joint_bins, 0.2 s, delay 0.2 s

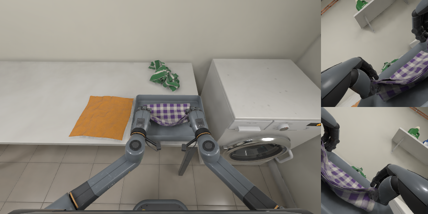R joints -10 33 -34 102 -79 -26 106, 530 -143 880, 69 8 -72, 72 9 69, 10, tips 17 33 124, 25 61 124, 6 60 124, -14 59 121. L joints -1 27 -47 98 -73 -41 98, 534 64 880, 69 -4 -72, -72 7 -69, 12, tips 17 -33 123, 25 -61 124, 6 -62 124, -14 -61 121. Torso joints 716. Base. Head 0 52. Camera 126 0 1464, 62 0 -78, 0 -100 0

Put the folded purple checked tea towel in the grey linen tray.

130 131 121 140 172 116 86 60 128 127 128 128 128 128 128 129 128 128 130 128 127 127 128 138 155 124 100 63 128 129 128 128 126 128 128 126 128 128 126 128 128 128 128 128 128 128
